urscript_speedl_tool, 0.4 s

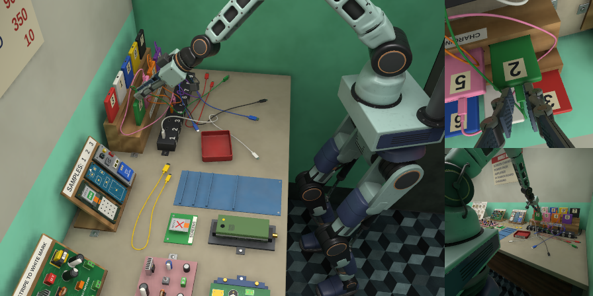R -256 856 1106, -75 66 9, -11 2 -99, 18. Base. Camera 1044, 0 71 71, 100 0 0

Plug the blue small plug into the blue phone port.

speedl(in_tool([-0.003, -0.002, -0.027, -0.01, -0.01, 0.01]), a=5)
rq_move(206)
set_base([0.000, 0.000, 0.000])
